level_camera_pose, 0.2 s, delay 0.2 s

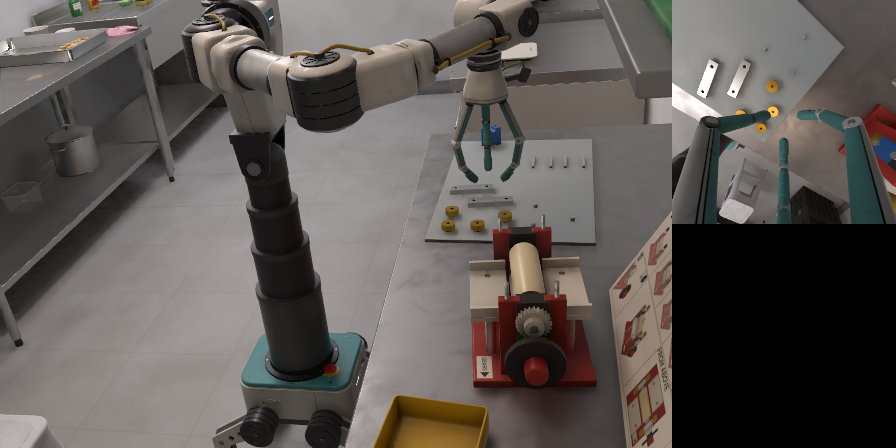R 208 587 1262, 0 100 1, -15 1 -99, 47, tips 0 -30 200, 26 15 200, -26 15 199. Base. Camera 727, -6 46 89, 99 13 0
R552647565500600501485501401047t500500500i500500500m500500500 B500500500

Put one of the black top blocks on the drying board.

R553637538500600500485500401047
